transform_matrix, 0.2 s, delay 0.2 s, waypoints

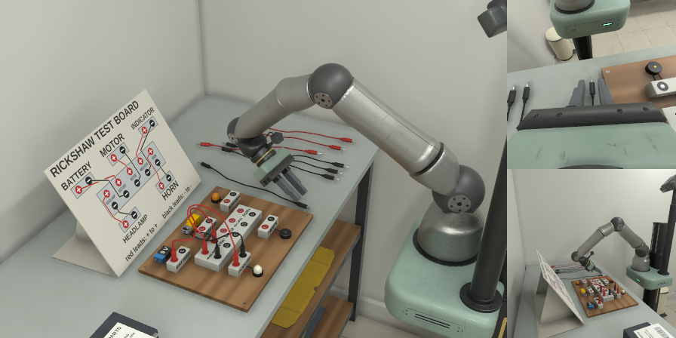R 431 9 40, -79 9 -60, 11 99 0, 24. Camera -100 1265 1048, 39 -73 -56, -89 -46 -2
matrix: -0.597 0.107 -0.795 0.431 0.063 0.994 0.087 0.009 0.800 0.002 -0.600 0.040; gripper: 0.024

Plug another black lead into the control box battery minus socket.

matrix: -0.582 0.116 -0.805 0.426 0.069 0.993 0.094 0.009 0.810 -0.001 -0.586 0.021
